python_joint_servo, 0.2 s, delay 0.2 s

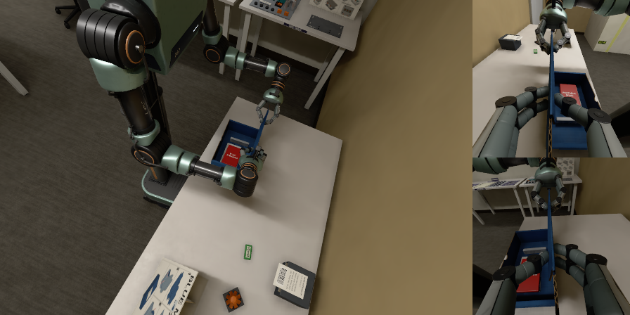R joints 3 9 90 69 -91 5, 434 -88 1000, 0 87 -50, 100 -2 -3, 2, tips 0 -9 142, 12 10 144, -12 10 144. L joints 5 7 88 67 -94 4, 437 79 999, -4 -87 -50, -100 3 3, 3, tips 0 11 142, 12 -9 143, -12 -9 144. Torso joints 892. Base. Camera 402 -589 1753, -3 51 -86, 95 29 14
right.servo_j([0.054, 0.155, 1.576, 1.207, -1.596, 0.088])
right.gripper.move(0.002)
right.move_thumb(0.000, -0.009, 0.142)
right.move_index(0.012, 0.010, 0.144)
right.move_middle(-0.012, 0.010, 0.144)
left.servo_j([0.096, 0.122, 1.530, 1.174, -1.643, 0.063])
left.gripper.move(0.003)
left.move_thumb(0.000, 0.011, 0.142)
left.move_index(0.012, -0.009, 0.143)
left.move_middle(-0.012, -0.009, 0.144)
torso.move(0.892)
base.move(0.000, 0.000, 0.000)

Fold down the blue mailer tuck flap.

right.servo_j([0.090, 0.153, 1.515, 1.227, -1.650, 0.168])
right.gripper.move(0.000)
right.move_thumb(0.000, -0.005, 0.141)
right.move_index(0.012, 0.004, 0.142)
right.move_middle(-0.012, 0.005, 0.143)
left.servo_j([0.131, 0.121, 1.470, 1.189, -1.687, 0.143])
left.gripper.move(0.000)
left.move_thumb(0.000, 0.004, 0.140)
left.move_index(0.012, -0.004, 0.141)
left.move_middle(-0.012, -0.004, 0.142)
